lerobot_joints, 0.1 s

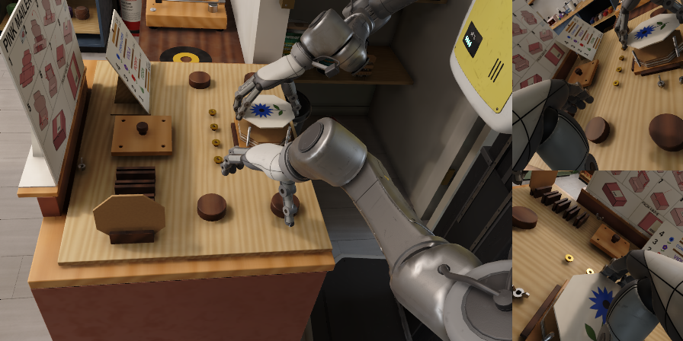R joints 15 46 -55 137 5 -84 65, 460 -168 93, 0 3 -100, 99 12 0, 104, tips 8 -17 129, 25 120 131, 7 118 132, -11 118 129. L joints 52 63 -87 133 21 -45 57, 485 116 123, 3 -4 -100, -67 74 -4, 104, tips 7 26 126, 25 -127 125, 7 -128 126, -11 -129 122. Torso joints 821. Base. Camera 581 695 735, -10 -72 -69, -99 3 11
{"right_j1.pos": 15.5, "right_j2.pos": 45.6, "right_j3.pos": -54.5, "right_j4.pos": 136.7, "right_j5.pos": 5.3, "right_j6.pos": -84.0, "right_j7.pos": 65.2, "right_grip.pos": 100, "right_thumb_x.pos": 8.0, "right_thumb_y.pos": -17.4, "right_thumb_z.pos": 128.7, "right_index_x.pos": 24.7, "right_index_y.pos": 120.2, "right_index_z.pos": 130.9, "right_middle_x.pos": 6.7, "right_middle_y.pos": 118.1, "right_middle_z.pos": 131.9, "right_ring_x.pos": -11.3, "right_ring_y.pos": 118.2, "right_ring_z.pos": 128.6, "left_j1.pos": 52.4, "left_j2.pos": 63.1, "left_j3.pos": -87.5, "left_j4.pos": 133.3, "left_j5.pos": 21.0, "left_j6.pos": -45.1, "left_j7.pos": 57.1, "left_grip.pos": 100, "left_thumb_x.pos": 6.8, "left_thumb_y.pos": 25.9, "left_thumb_z.pos": 125.9, "left_index_x.pos": 25.1, "left_index_y.pos": -127.0, "left_index_z.pos": 124.9, "left_middle_x.pos": 6.6, "left_middle_y.pos": -127.7, "left_middle_z.pos": 125.8, "left_ring_x.pos": -10.9, "left_ring_y.pos": -128.6, "left_ring_z.pos": 122.0, "t1.pos": 820.9, "forward.pos": 0.0, "left.pos": 0.0, "turn_left.pos": 0.0}

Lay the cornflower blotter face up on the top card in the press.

{"right_j1.pos": 15.3, "right_j2.pos": 45.8, "right_j3.pos": -54.5, "right_j4.pos": 136.7, "right_j5.pos": 5.3, "right_j6.pos": -83.8, "right_j7.pos": 65.2, "right_grip.pos": 100, "right_thumb_x.pos": 6.0, "right_thumb_y.pos": -12.4, "right_thumb_z.pos": 129.7, "right_index_x.pos": 24.7, "right_index_y.pos": 115.2, "right_index_z.pos": 132.9, "right_middle_x.pos": 6.7, "right_middle_y.pos": 117.0, "right_middle_z.pos": 131.5, "right_ring_x.pos": -11.3, "right_ring_y.pos": 114.6, "right_ring_z.pos": 129.7, "left_j1.pos": 52.3, "left_j2.pos": 63.1, "left_j3.pos": -87.5, "left_j4.pos": 133.3, "left_j5.pos": 21.0, "left_j6.pos": -45.1, "left_j7.pos": 57.1, "left_grip.pos": 100, "left_thumb_x.pos": 7.0, "left_thumb_y.pos": 25.9, "left_thumb_z.pos": 126.0, "left_index_x.pos": 25.1, "left_index_y.pos": -127.0, "left_index_z.pos": 124.9, "left_middle_x.pos": 6.5, "left_middle_y.pos": -127.5, "left_middle_z.pos": 126.2, "left_ring_x.pos": -10.9, "left_ring_y.pos": -128.6, "left_ring_z.pos": 121.9, "t1.pos": 820.9, "forward.pos": 0.0, "left.pos": 0.0, "turn_left.pos": 0.0}
